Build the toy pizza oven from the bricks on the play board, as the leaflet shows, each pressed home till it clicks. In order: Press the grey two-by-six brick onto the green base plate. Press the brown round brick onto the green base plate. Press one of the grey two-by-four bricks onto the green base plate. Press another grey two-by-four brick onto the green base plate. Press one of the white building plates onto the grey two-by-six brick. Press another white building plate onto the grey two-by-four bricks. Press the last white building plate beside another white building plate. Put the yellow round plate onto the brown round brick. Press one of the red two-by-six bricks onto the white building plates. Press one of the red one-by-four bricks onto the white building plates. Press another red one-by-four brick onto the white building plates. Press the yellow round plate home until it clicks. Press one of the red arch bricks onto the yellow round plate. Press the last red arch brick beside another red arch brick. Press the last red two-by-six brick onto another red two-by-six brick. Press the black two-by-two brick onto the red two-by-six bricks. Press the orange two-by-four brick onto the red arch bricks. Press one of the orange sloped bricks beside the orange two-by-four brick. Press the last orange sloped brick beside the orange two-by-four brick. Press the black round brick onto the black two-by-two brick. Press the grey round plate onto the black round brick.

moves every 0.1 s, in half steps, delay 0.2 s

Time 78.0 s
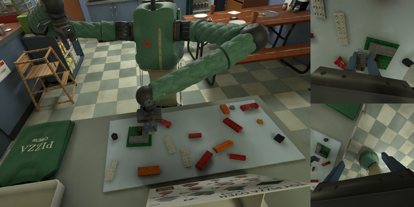C542 R390587455500600500428500569110e308574541 L482663382500600500400500500030e596573425

L428510517
L453510511
L474508507
L491506504
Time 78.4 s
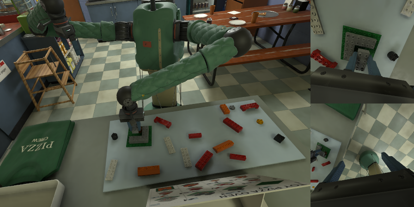C542 R390587455500600500428500569110e308574541 L462665387500600501400500501030e580574420

L498504502
L502500502
hold
hold
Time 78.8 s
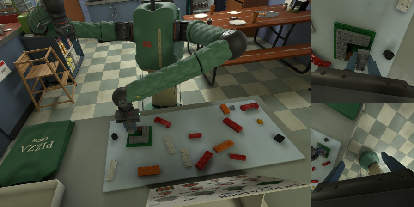C542 R390586455500600500428500569110e308574541 L458667387500600500400500501030e576575419

hold
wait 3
L506498501
L508498500
L506498501
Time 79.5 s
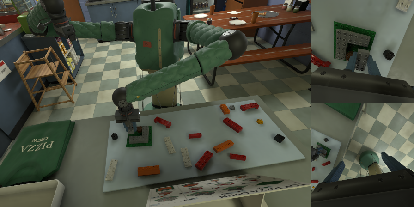C542 R390587455500600500428500569110e308574541 L458667387500600500400500501030e576575419

hold
L502498502
hold
L502506500
L502520498e485520493
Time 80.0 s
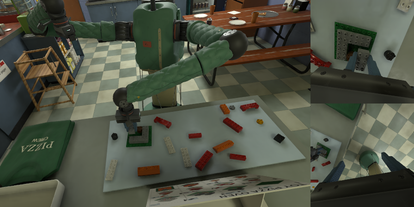C542 R390587455500600500428500569110e308574541 L459667387500600500400500501030e577575419

L502528498e483522493
L502524498e485522493
L504516499e489522494
L504508501e491514496
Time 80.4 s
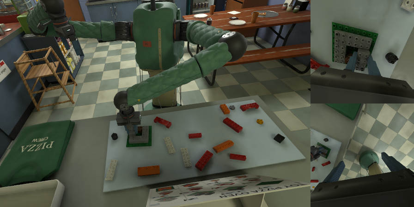C542 R390587455500600500428500569110e308574541 L459672387500600500400500501030e576577419

L504504501
L502504502
hold
hold
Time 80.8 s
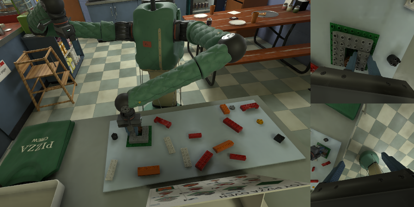C542 R390587456500600500428500569110e308574541 L459674387500600500400500500030e576578419

L502504500
L504512501
L504520501
L502526500
L502530500500500500500
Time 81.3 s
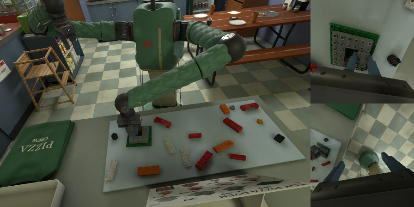C542 R390586456500600500428500569110e308574541 L459674387500600501400500501030e576579419

L502526500
L504524501
L504512501
L504500501
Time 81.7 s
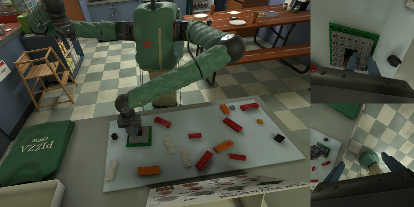C542 R390586456500600500428500569110e308574541 L459675387500600501400500500030e575580418

L502498502
hold
hold
L504498503
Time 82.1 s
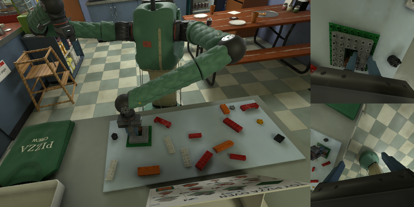C542 R390587455500600500428500569110e308574541 L459675386500600501400500500030e576580418

L504498503500500500511
hold
hold
hold
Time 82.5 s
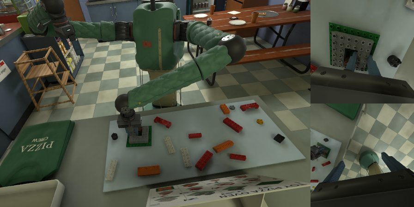C542 R390586455500600500428500569110e308574541 L459675386500600501400500500032e576580418

hold
hold
L500478498e488498498
L498460491500502500500e486490499
L486454469500504502500e472494497
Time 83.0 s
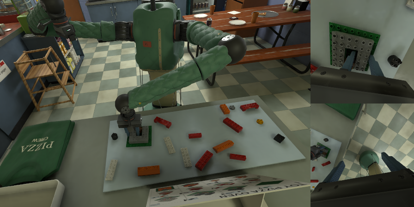C542 R390586455500600500428500569110e308574541 L460675387500600501400500500041e576580418

L476464445500506500509e454506493
L466472420500506500500e437514490
L460486411500508500500e425528488
L459496407498508502500e419538487
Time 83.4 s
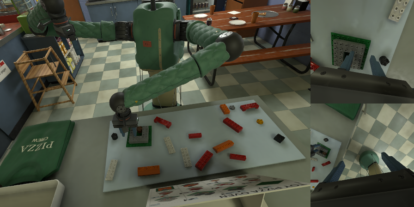C542 R390586456500600500428500569110e308574541 L456666378500600501400500504050e573577419

L461500407498508500500e414542490
L461502407498506500500e406544492
L460508411e399550495
L468510425e409548499
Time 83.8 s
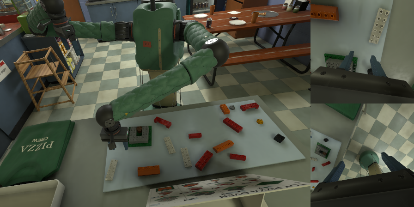C542 R390587455500600500428500569110e308574541 L447666358500600501400500509050e559581417

L475510440e416546500
L484506458e436534504
L492506476
L498504489
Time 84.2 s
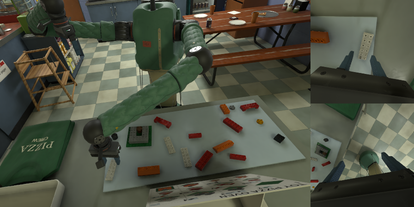C542 R390587455500600500428500569110e308573541 L441668344500600501400500510050e543588416

L500502498
hold
hold
hold
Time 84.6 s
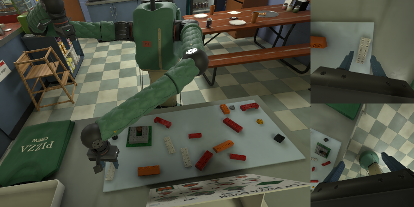C542 R390586456500600500428500569110e308573541 L439670341500600501400500510050e540590416

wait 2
L500508500
L500520500
L500528502
L502526500498500502500
L502522502
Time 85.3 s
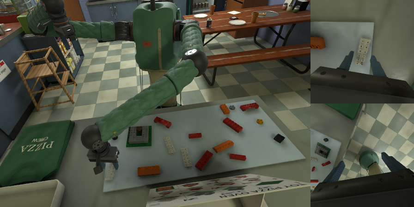C542 R390586456500600500428500569110e308573541 L439672341500600500400500510050e539591416

L504512503
hold
hold
L502498502500500500460
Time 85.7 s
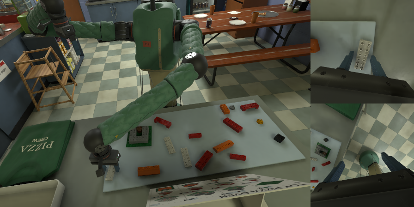C542 R390587455500600500428500569110e308573541 L438677341499600500400499510050e539594416

L502498502500500500460
L502498500500500500460
L504496501500500500460
hold
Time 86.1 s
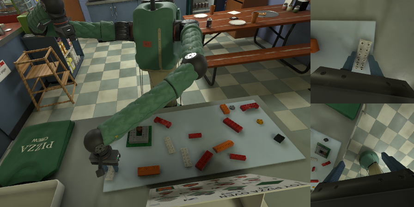C542 R390587456500600500428500569110e308573541 L438677341500600500400500510040e539595416

hold
hold
hold
L502496502
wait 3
L507484507500504500500
L512472512500508500500e496496501
L517470519500516500500e504490501
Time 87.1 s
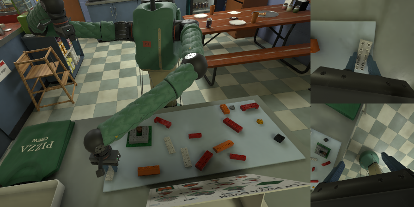C542 R390587455500600500428500569110e308573541 L438677341500600500400500510031e539595416

L519478526500526500500e512494500
L525482529500534500500
L527482532500536500500
L528486534502536500500
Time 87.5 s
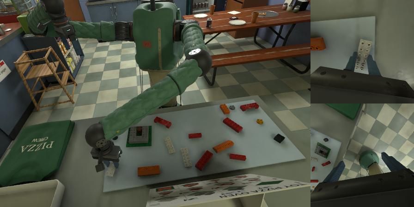C542 R390587456500600500428500569110e308574541 L440673343500600500402500518031e544590416

L526486533502538500500
L528486534500538500500e523502498
L526488535500536500500e520498500
L528488534500536500500e522500500
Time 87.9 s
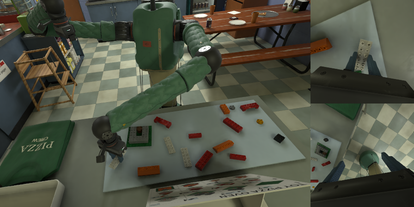C542 R390587455500600500428500569110e308574541 L446670350499600500412500547031e554588416

L526488533500538500500e520504500
L528488534500538500500
L528490536502536498500
L530492534502536498500
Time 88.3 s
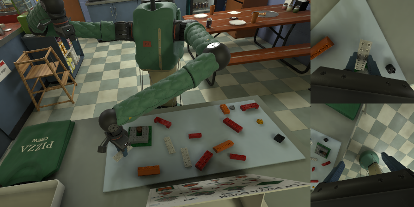C542 R390587456500600500428500569110e308574541 L451668357499600499427500568031e562585416

L528492534500538500500
L528492534500538500500e522502502
L526492535500538500500e518502501
L528492534500536500500e520506502
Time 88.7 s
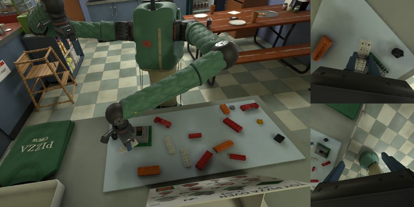C542 R390587455500600500428500569110e308574541 L457667364500600500448500585031e570585417

L528494534500536500500e522510502
L528496534500538500500e520510502
L526498533500536500500e518510501
L523502529502530500500e512512500
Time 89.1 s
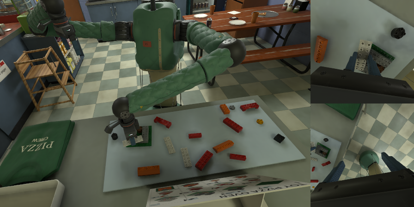C542 R390587456500600500428500569110e308574541 L462666371500600500473500596031e578583418

L518504522502526500500e508514500
L512506514500518500500e498512498
L507506507500510500500
L505502505500504500500
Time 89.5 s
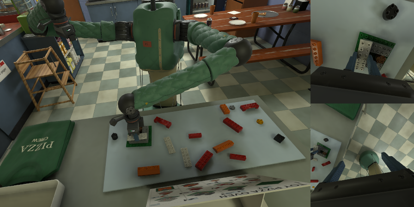C542 R390586456500600500428500569110e308574541 L467667376500600500495500600031e583584419

L504500503500502500500
hold
hold
hold
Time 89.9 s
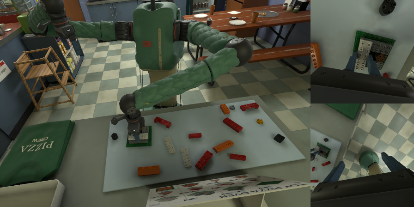C542 R390587455500600500428500569110e308574541 L467668377500600500501500600031e584584419

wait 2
L502502502
L502506502
L502508502
L502506500
L502504502
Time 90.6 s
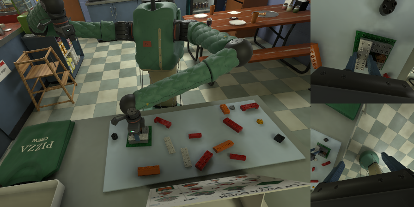C542 R390587455500600500428500569110e308574541 L467669377500600500501500600031e584585419

L502504502
hold
hold
hold
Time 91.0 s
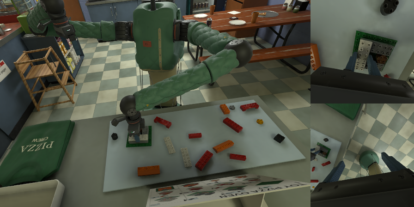C542 R390586456500600500428500569110e308574541 L467670377500600500501500600031e584585419

L502514502
L502524502
L502532502
L502538502500500500500
L502538502
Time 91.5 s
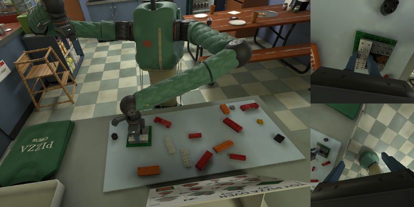C542 R390586456500600500428500569110e308574541 L467670377500600500501500600031e584586419

L504530503
L504514503
L504500503e492502499
L502496502
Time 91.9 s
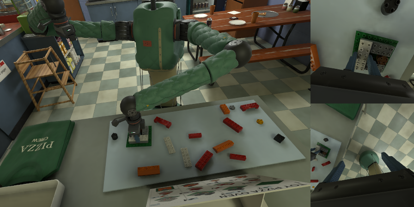C542 R390587456500600500428500569110e308574541 L467671377500600499501501600031e583587419

hold
hold
hold
hold
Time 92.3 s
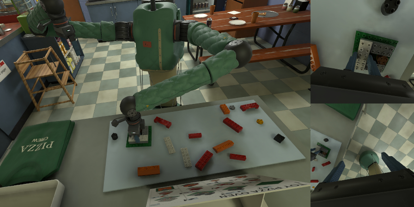C542 R390587455500600500428500569110e308574541 L467671377500600500501500600031e584586419

hold
L504496503500500500510
hold
hold
hold
